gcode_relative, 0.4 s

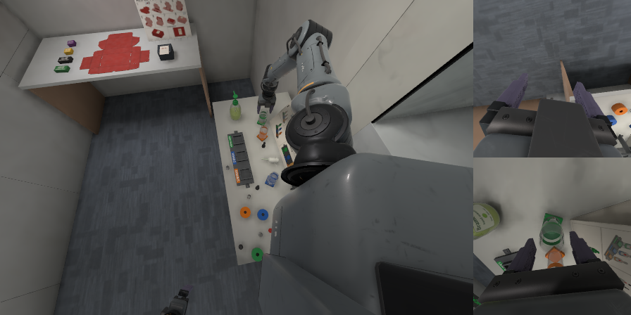R 115 -763 121, -1 0 -100, -98 -22 0, 68. L 314 235 166, 0 0 -100, 0 -100 0, 94. Base. Head -80 66. Camera 170 -58 925, 7 -40 -91, -98 -18 0

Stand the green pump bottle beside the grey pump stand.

T1 G91 G1 X-0.6 Y0.1 Z-3.6 A-0.4 B-0.1 C0.0 S57.8
